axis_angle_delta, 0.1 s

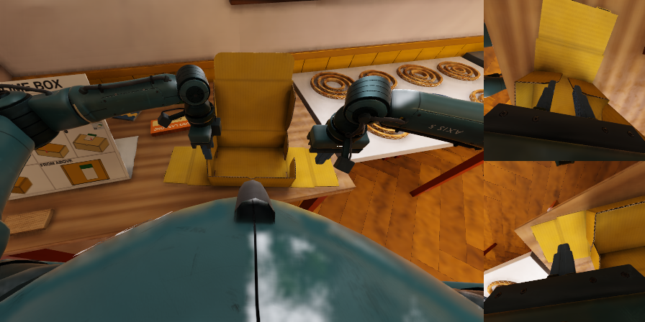R 391 -196 104, 15 -2 -99, -2 100 -2, 0. L 427 118 81, 1 -1 -100, 100 3 1, 34. Base. Head 3 55. Camera 99 3 490, 58 3 -81, 5 -100 0

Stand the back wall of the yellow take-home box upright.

right position: 1.2 -5.1 -2.0; rotation: -0.87 -0.49 0.00 1.1; gripper: 0.1
left position: -0.1 0.1 -2.0; rotation: 0.03 0.99 0.13 1.1; gripper: 3.8
base: 0.0 0.0 0.0
